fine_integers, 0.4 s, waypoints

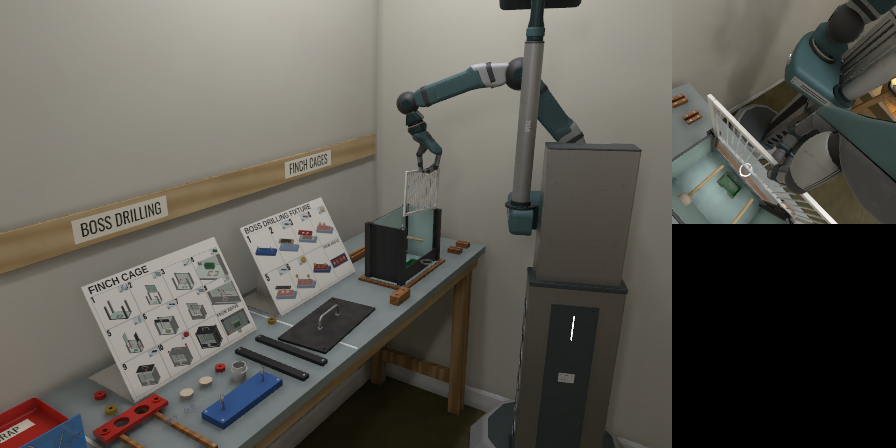R 102 481 381, 11 24 -96, -17 -95 -26, 0, tips 15 34 123, 22 50 119, 5 47 117. Base. Camera -1756 293 798, 92 25 -31, 26 -97 -2
10207,48132,38105,-28727,2651,-1221,0,1529,3408,12348,2213,5006,11933,502,4669,11742,0,0,0

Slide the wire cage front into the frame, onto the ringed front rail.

9662,47966,33241,-28728,2632,-1251,27,1613,5243,11627,2151,4664,11791,503,4075,11401,8,0,5
